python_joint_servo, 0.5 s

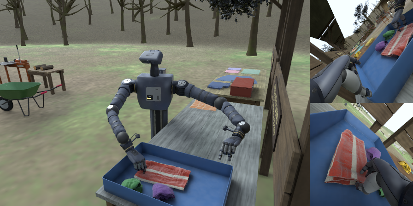R joints 71 7 -81 44 97 -40 -35, 694 41 827, 8 12 -99, 51 85 14, 16, tips 15 25 125, 15 70 125, 6 43 74, -10 40 66, -21 39 60. L joints 62 65 -63 51 146 -50 -88, 654 511 942, 47 -19 -86, -66 58 -49, 62, tips 15 6 124, 15 -99 125, 6 -43 74, -10 -40 66, -22 -39 59. Torso joints 667. Base. Camera 1658 340 1616, -92 -20 -34, -20 98 -2
right.servo_j([1.234, 0.123, -1.414, 0.765, 1.686, -0.702, -0.618])
right.gripper.move(0.016)
right.move_thumb(0.015, 0.025, 0.125)
right.move_index(0.015, 0.070, 0.125)
right.move_middle(0.006, 0.043, 0.074)
right.move_ring(-0.010, 0.040, 0.066)
right.move_little(-0.021, 0.039, 0.060)
left.servo_j([1.076, 1.134, -1.104, 0.894, 2.540, -0.866, -1.536])
left.gripper.move(0.062)
left.move_thumb(0.015, 0.006, 0.124)
left.move_index(0.015, -0.099, 0.125)
left.move_middle(0.006, -0.043, 0.074)
left.move_ring(-0.010, -0.040, 0.066)
left.move_little(-0.022, -0.039, 0.059)
torso.move(0.667)
base.move(0.000, 0.000, 0.000)

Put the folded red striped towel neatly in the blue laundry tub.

right.servo_j([1.228, 0.105, -1.396, 0.734, 1.696, -0.696, -0.649])
right.gripper.move(0.005)
right.move_thumb(0.015, 0.034, 0.125)
right.move_index(0.016, 0.061, 0.126)
left.servo_j([1.076, 1.133, -1.104, 0.893, 2.540, -0.867, -1.537])
left.move_middle(0.006, -0.044, 0.074)
left.move_little(-0.021, -0.039, 0.059)
